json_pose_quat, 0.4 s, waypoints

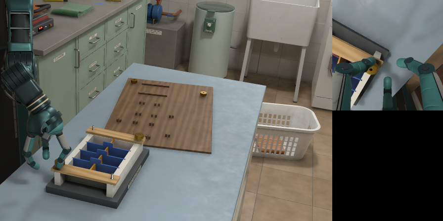R 560 -291 96, 1 0 -100, -92 -39 -1, 48, tips 0 -37 154, 26 15 153, -26 15 153. Base. Camera 1448 -983 800, -53 73 -44, 79 61 8
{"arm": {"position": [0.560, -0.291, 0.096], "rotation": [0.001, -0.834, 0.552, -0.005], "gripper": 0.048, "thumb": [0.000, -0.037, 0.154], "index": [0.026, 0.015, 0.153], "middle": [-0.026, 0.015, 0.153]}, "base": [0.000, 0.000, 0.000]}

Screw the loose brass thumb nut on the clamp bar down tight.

{"arm": {"position": [0.533, -0.271, 0.094], "rotation": [0.001, -0.834, 0.551, 0.000], "gripper": 0.041, "thumb": [0.000, -0.028, 0.152]}, "base": [0.000, 0.000, -0.001]}
